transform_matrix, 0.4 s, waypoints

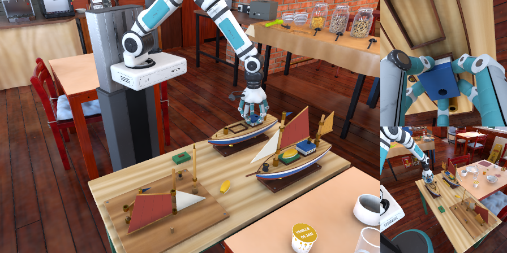R 585 205 100, 7 4 -100, -5 100 3, 48, tips 0 -34 146, 27 -8 146, 17 22 145, -21 27 146, -31 -11 146. Base. Camera 1147 -763 713, -60 61 -51, 72 70 -2
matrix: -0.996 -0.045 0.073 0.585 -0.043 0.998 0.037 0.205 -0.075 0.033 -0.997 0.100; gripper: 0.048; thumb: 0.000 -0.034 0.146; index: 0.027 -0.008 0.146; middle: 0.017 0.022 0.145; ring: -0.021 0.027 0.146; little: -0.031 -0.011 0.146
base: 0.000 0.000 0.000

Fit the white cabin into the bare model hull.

matrix: -0.996 -0.045 0.074 0.585 -0.042 0.998 0.036 0.206 -0.075 0.033 -0.997 0.100; gripper: 0.053; thumb: 0.000 -0.037 0.146; index: 0.030 -0.009 0.146; middle: 0.019 0.025 0.146; ring: -0.023 0.030 0.146; little: -0.034 -0.012 0.147
base: 0.000 0.001 0.000
